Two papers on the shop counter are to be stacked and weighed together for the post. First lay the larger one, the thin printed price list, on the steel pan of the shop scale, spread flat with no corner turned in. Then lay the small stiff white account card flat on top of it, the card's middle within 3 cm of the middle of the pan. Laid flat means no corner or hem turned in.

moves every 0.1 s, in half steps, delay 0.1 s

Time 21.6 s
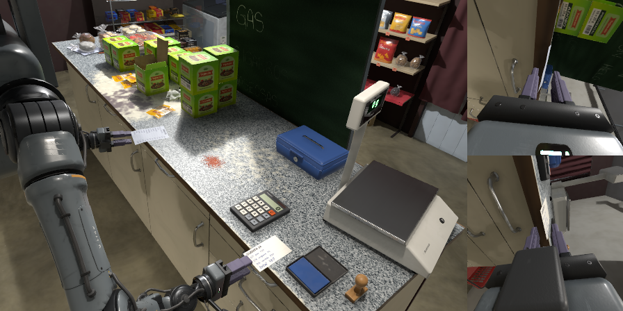C535 R522703407579508561506400505028e458636323 L400704565592507540506400503028e314628537

R523502519505500493500 L531500513503500492500
R523500519505500493500 L529498514502500494500
R520500515504500495500 L523496512501500496500
L513498505
R504500501 L504500501
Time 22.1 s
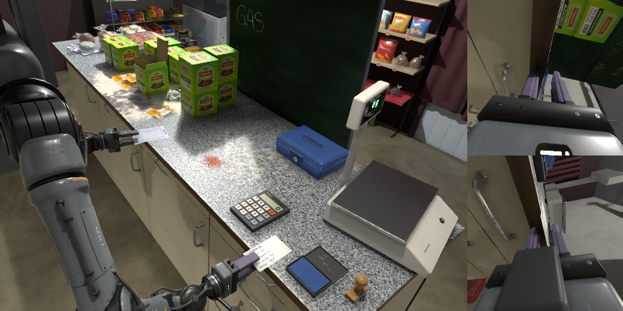C535 R528703412579500561500400500028e457643330 L407704569592500540500400500028e318635534

hold
R500500500500500500472 L500500500500498500472
hold
L500500500500500500500
hold
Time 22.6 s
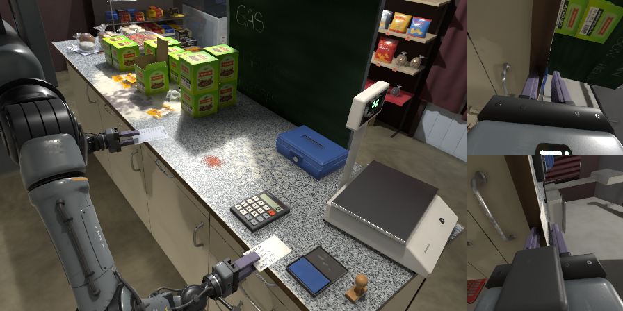C535 R528704412579500561500400500025e457643330 L408704569591500541500400500028e318635534

hold
hold
hold
hold
hold
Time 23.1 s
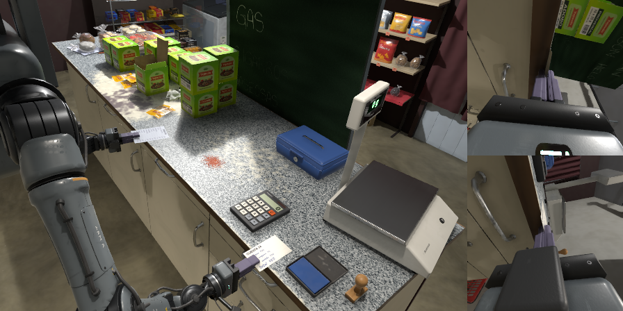C535 R528704412579500561500400500000e457643330 L408704569591500540500400500005e318635534

hold
hold
hold
hold
R500484500 L500480500
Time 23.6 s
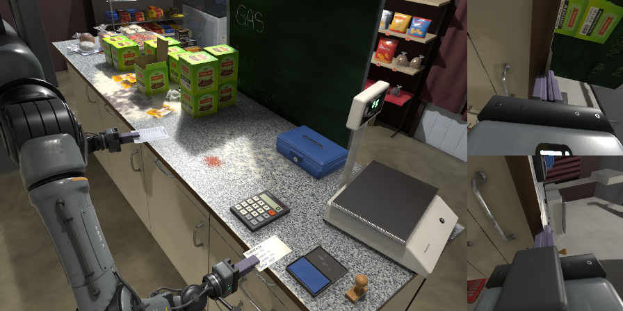C535 R528704412579500561500400500000e457643330 L408704569591500540500400500005e318635534

R500466500 L500456500
R499448502 L502434501
R497436508e526458473 L506420496
R492432518 L520418486
R483436530500498500500 L536422474501498498500
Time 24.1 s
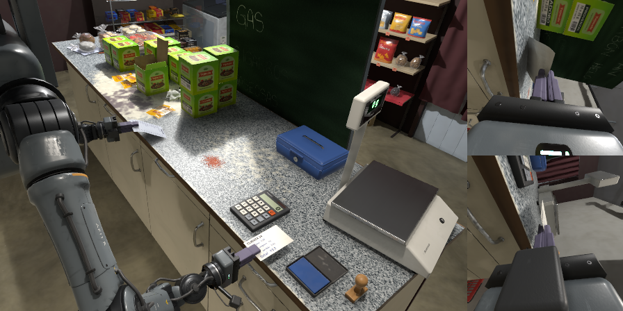C535 R527691413579500561500400500000e461636324 L409688568591501541500400500005e312624540

R474444544499496502500 L548430464
R468454555499496502500 L559440457500496500500
R466460562499496502500 L564444455500496500500
R466462562497496501500 L565444453500496500500e523506508
R466462562497496501500 L565444453500496500500
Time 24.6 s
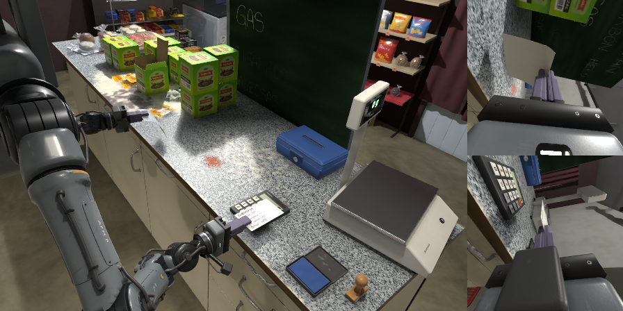C535 R519677427577502563502400502000e464632323 L424670557590500544500400500005e311618543

R465462564499496502500 L564444455
R463462563499494502500 L563446454500496500500
R464462562 L563446454
R469466553500496500500e502522526 L560450455501496498500
R474474546499496502500 L551454463
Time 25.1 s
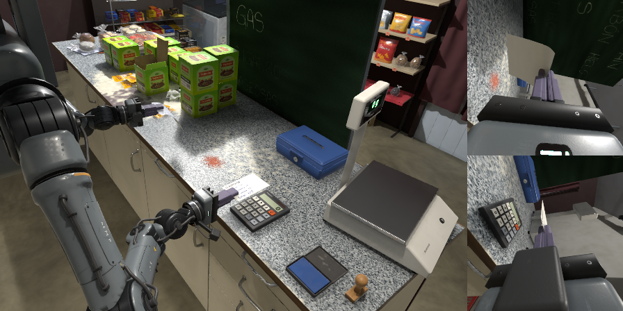C535 R509666445575504566503400503000e463638328 L442654544588500547500400500005e320623543

R483480532 L538466471500498500500
R488488521500498500500 L525480483500498500500
R492494510 L511492491
hold
R500500500
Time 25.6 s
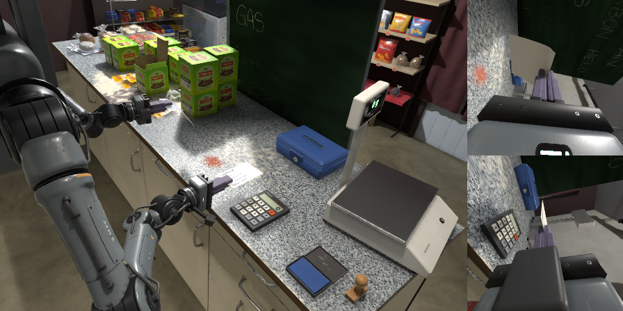C535 R505663451574505567504400503000e463642333 L450648538587500549500400500005e328630542

hold
hold
hold
hold
hold
hold
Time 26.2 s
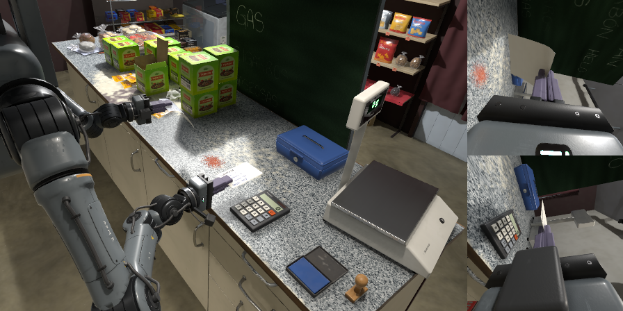C535 R505663451574505567504400503000e463642333 L449648538587500549500400500005e328630542

hold
hold
hold
hold
hold
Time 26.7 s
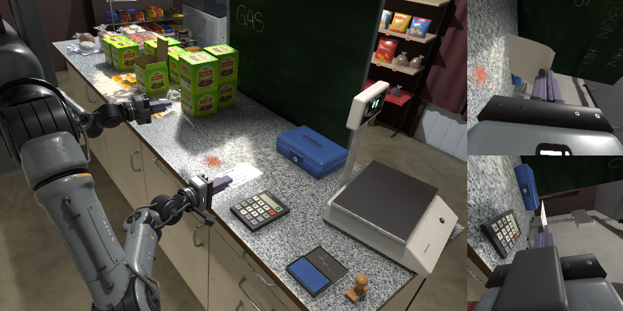C535 R506663451574505567504400503000e463642333 L449648538587500549500400500005e328630542

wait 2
B501499499
B506493495
B512483489
B518473484
B523465479
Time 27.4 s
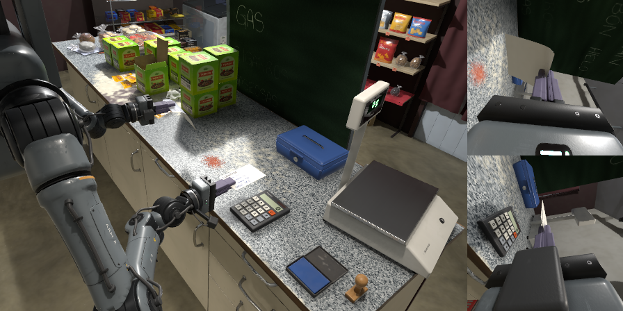C535 R509663448575505566504400503000e466642330 L455648536588500547500400500005e334630542

B528459474
B532454471
B534449469
B535447467
B535447467
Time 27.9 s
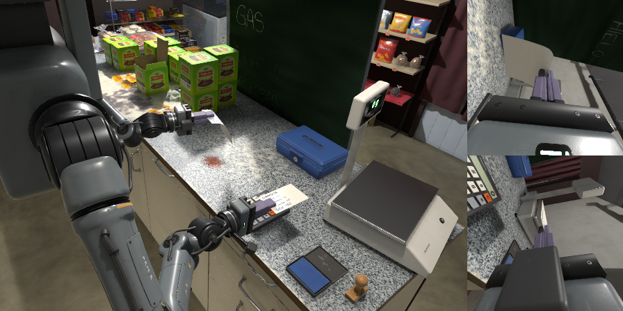C535 R539663424581505558504400503000e483642312 L494648518592500538500400500005e374630535

B534449468
B531452470
B528457473
B525463477
B520471481
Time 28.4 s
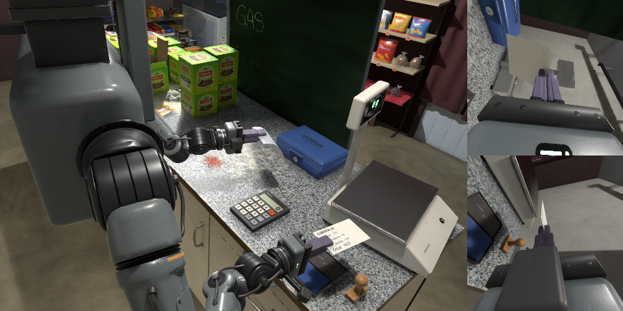C535 R570662393588505548504400502000e500641288 L536648491596500527500400500005e419630523

B514479487
B508488493
hold
hold
hold
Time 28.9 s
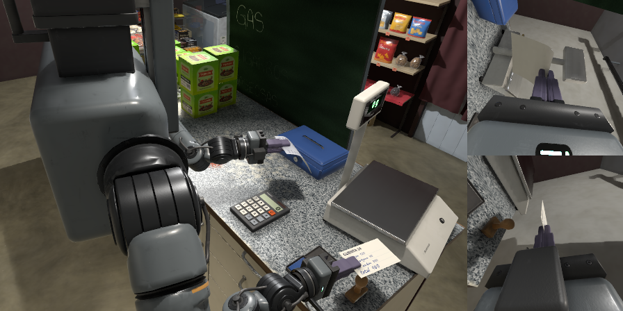C535 R580663380590505544504400502000e506641279 L551648480597500523500400500005e435630517

hold
hold
hold
hold
hold
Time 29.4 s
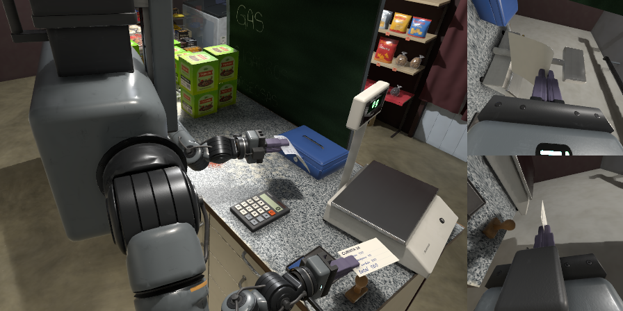C535 R580663381590505544504400502000e506642279 L550648480597500523500400500005e435630518

hold
L517500482500498500500
L536500464500494500500
L552500446500492500500
L563500435500490500500
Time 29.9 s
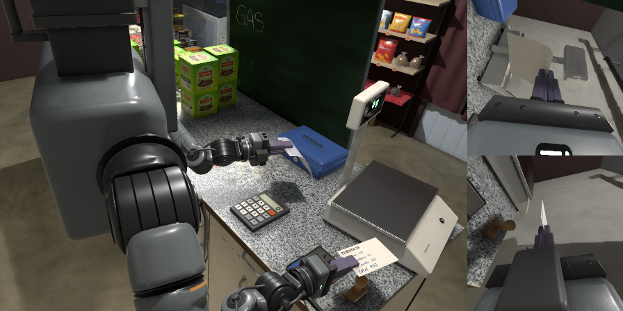C535 R580663381590505544504400502000e506642279 L554648476597500524500400500005e439634514

L569500429500490500500e588560416
L572498426500490500500e580558403
L572498427500490500500e568554390
L573502430499490502500e560546383
L583500448499492502500e558528395
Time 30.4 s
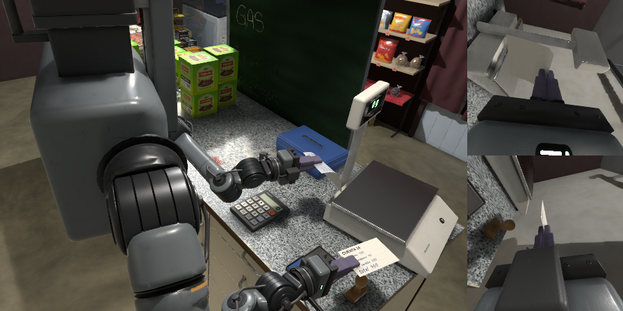C535 R580663381590505544504400502000e506642279 L573648457594499534499400500005e460651489

L593502469500494500500
L599502496500496500500
L600502518
L601502526
L600502528
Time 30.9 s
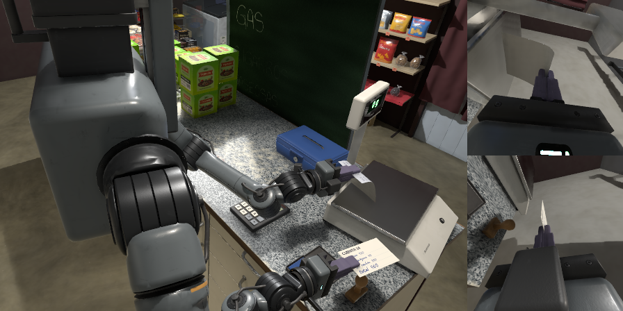C535 R580663381590505544504400502000e506642279 L599648450592500539500400500005e477652469

L600502528
L600504528
L592510528
L577522522499502502500
L533542509498502506500
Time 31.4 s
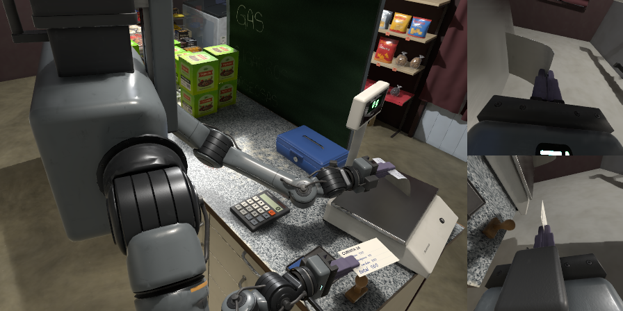C535 R580663381590505544504400502000e506642279 L627649457592500539500400500005e494641459

L492556497496500511500
L472562495491500520500
L471554492488500528500
L475546493487500531500e481514523
L480540491488500530500e487508519
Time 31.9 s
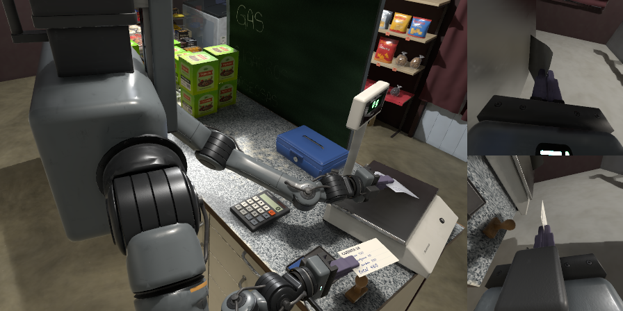C535 R580663381590505544504400502000e506642279 L627663457591516538514401506005e494642457

L487528494491500520500
L492516497494500513519
L496506501497500508500
hold
hold
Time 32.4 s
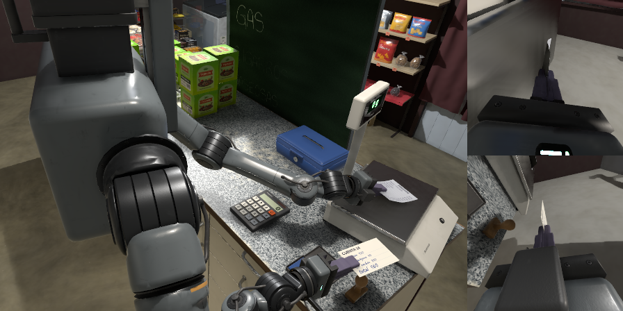C535 R580663381590505544504400502000e506642279 L624670455587534536532406513005e492643460

L501500498
hold
hold
hold
L500502500495500507500
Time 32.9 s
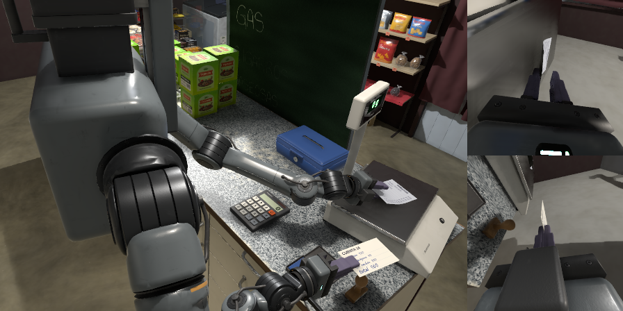C535 R580663381590505544504400502000e506642279 L624670455587534536532406513024e492643460

L498506499492500516500
L496508499490500524500
L496510499488500530500
L494510498487500531500
L491508497488500528500
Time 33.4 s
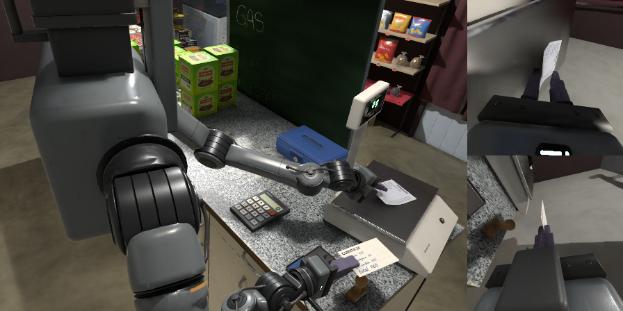C535 R580663381590505544504400502000e506642279 L623672455578554532550416521024e493642459

L480504491493500519500
L467502486497500508500
L458504486
L456500487
L453492503501500496500
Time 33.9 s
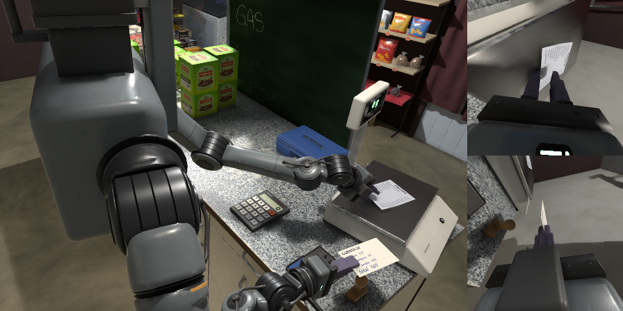C535 R580663381590505544504400502000e506642279 L615673452571564530559423524024e491644460

L447484520503500492500
L437476542506500489500
L429470554507502486500
L423468558506502483500
R499500504 L423466558506500483500
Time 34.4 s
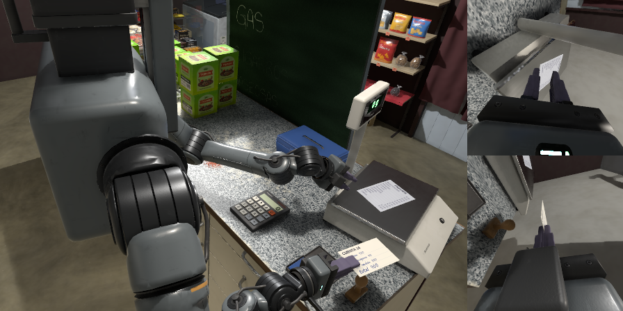C535 R580663381589505544504400502000e506642279 L597667461577555531551417521024e476651474

R502498520499500504500 L425466559508500484500e422502566
R507494541495498507500 L425466559508500484500
R510490563495498509500 L424464560508500482500
R511488578494498513500 L425464559508500482500
R510490582494496513500 L428468555505500485500
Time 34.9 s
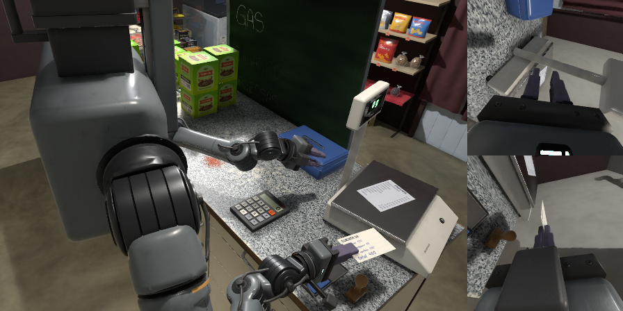C535 R581661391589511545510401505000e508646285 L575657477585539534537408514024e453651493

R509490573494496511500 L435472547505500487500
R507492553497498509500 L452478534506502489500
R503496533497498508500 L471486524503500492500
R502498513 L487494512501500496500
hold
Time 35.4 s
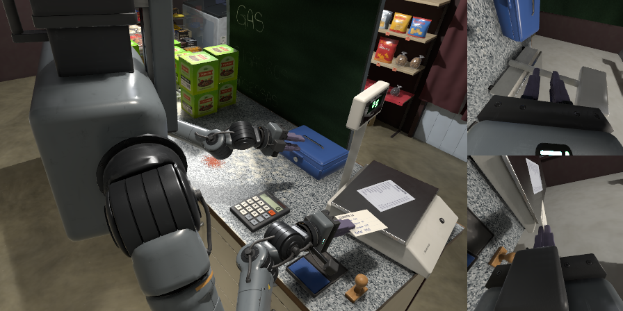C535 R583659407586521547519402510000e512652299 L562651487589529535527404511024e435644505

R500500500 L500500500
hold
R503498503
R515500518499500502500
R528500535
R544500556497502503500e532506560
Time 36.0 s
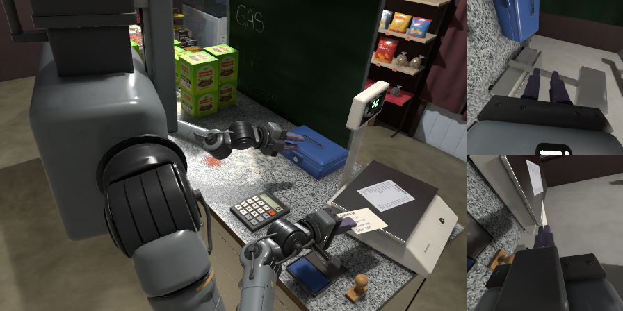C535 R586659409586522547519402510000e513653301 L561651487589529535527404510024e434644506

R555502572495502507500
R562502579497502508500
R560502578495502507500
R559502580495500507500
R562502579497500508500
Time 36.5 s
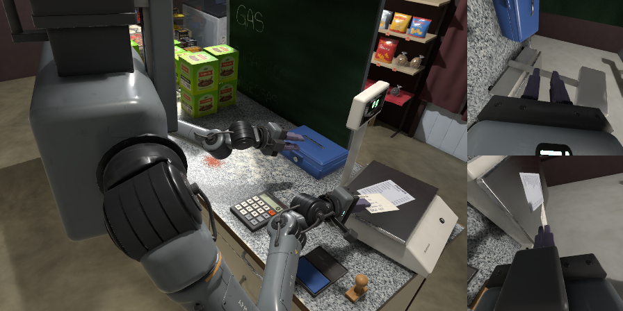C535 R602660430585528544525404513000e522654322 L561650487589529535527404510024e435644506

R562502579497502508500
R560504578495502507500
R552506569495500507500
R544512556498500506500
R532522536499500504500
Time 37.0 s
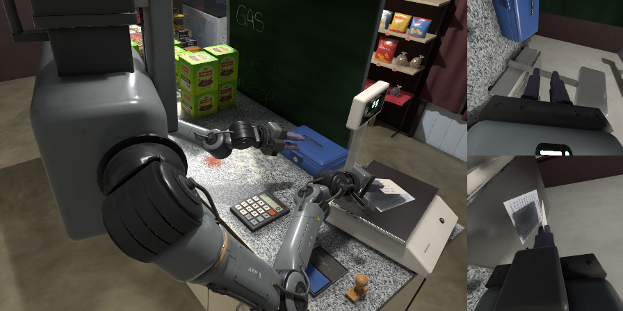C535 R618661451584535542531406516000e530648347 L562650487589529535527404510024e435644506

R521528520
R514528509
R509526505500500500524
R503516503
hold
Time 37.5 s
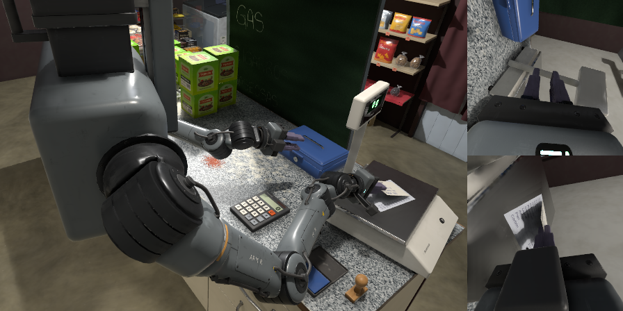C535 R623668455583536542532407516000e531645356 L562650487589529535527404510024e434644506

hold
hold
hold
hold
hold
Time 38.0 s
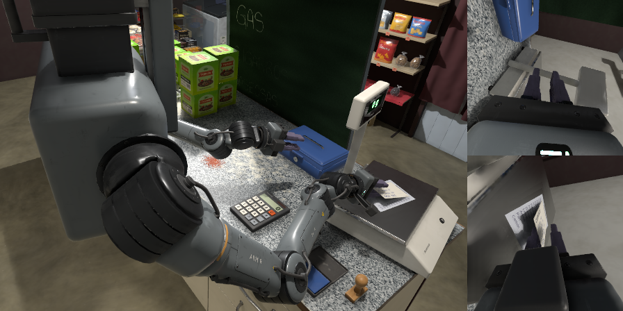C535 R623668455583536542532407516024e530645356 L562650487589529535527404510024e434644506

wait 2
R501504498497500508500
R501510498492500516500
R500512500488500523500
R497516501486500529500 L500500500
R496514501486500529500
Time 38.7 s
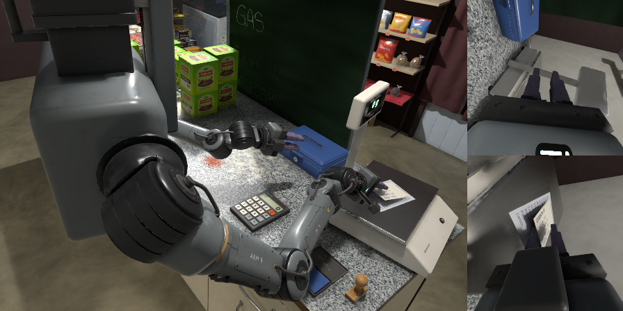C535 R623670455577550539545413522024e531644357 L562650487589529535527404510024e434644506

R493512495486500527500
R479508488492500516500
R464504481
R457502477
R458494475
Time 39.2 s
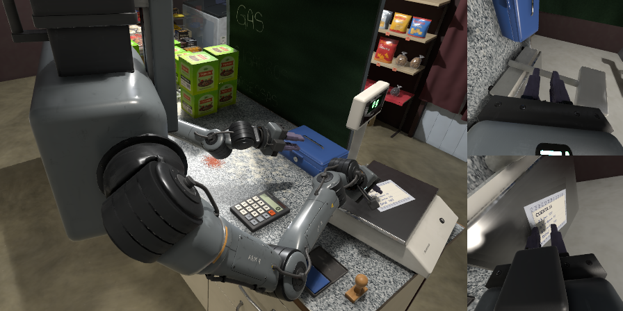C535 R617672452569564535557423529024e530645358 L561651487589529535527404510024e434644506

R453480465501500498500
R442472453501500496500
R435466444501500496500
R432462440501500496500
R436462442502500494500
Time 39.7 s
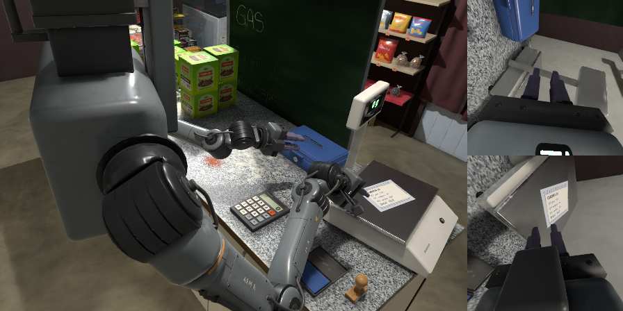C535 R601665439570562535555421528024e527651342 L561651487589529535527404510024e434643506

R442466446
R456476462503500499500
R472484478503500499500
R487492489
hold
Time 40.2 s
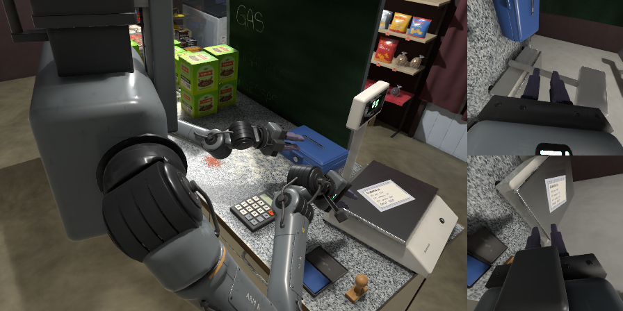C535 R588658429572559537553419526024e528650325 L561651487589529535527404510024e434643506

hold
hold
hold
hold
hold
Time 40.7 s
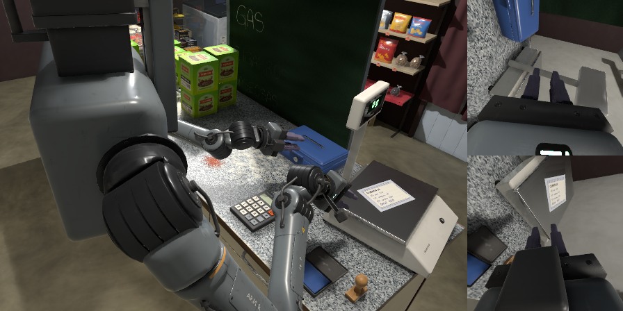C535 R588658428572559537553419526024e529650325 L562650487589529535527404510024e434644506

hold
hold
hold
hold
hold
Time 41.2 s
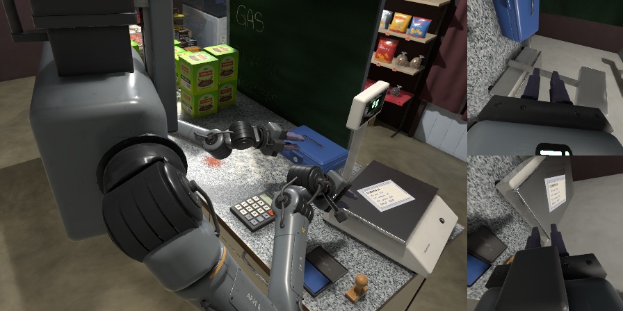C535 R588658428572559537553419526024e529650325 L562650487589529535527404510024e434644506

done
